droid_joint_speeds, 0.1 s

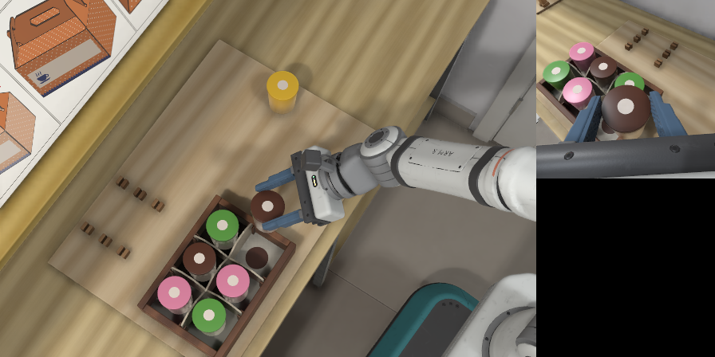R joints 5 9 132 -90 -39 -128, 540 102 180, 53 59 -61, 75 -66 0, 53. Torso joints 422. Base. Camera 313 392 1334, 21 -27 -94, -79 -62 0

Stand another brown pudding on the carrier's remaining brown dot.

[-0.30, -0.08, 0.01, 0.04, 0.16, 0.20, 0.58, 0.000, 0.000, 0.000, 0.00]
